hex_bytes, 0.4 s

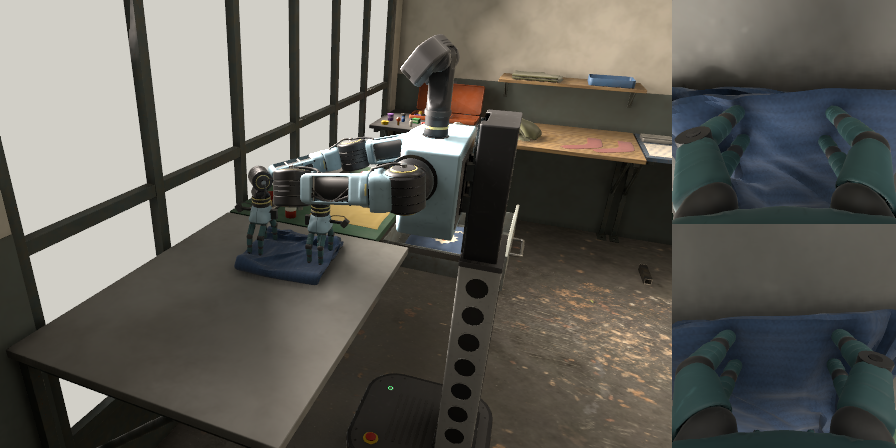R -219 740 1511, 0 100 0, 28 0 96, 100, tips 19 -58 131, 19 58 131, -19 59 131, -19 -58 131. L -31 741 1454, 1 100 0, -29 0 -96, 84, tips 19 51 131, 19 -49 131, -19 -48 132, -19 49 131. Base. Camera 1512, 1 40 91, 100 -3 0

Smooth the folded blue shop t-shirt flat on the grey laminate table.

7F77F980E8008008001A98008008008008008008008008008008008007F57FF8278008008003FE800800800800800800800800800800800800800800800
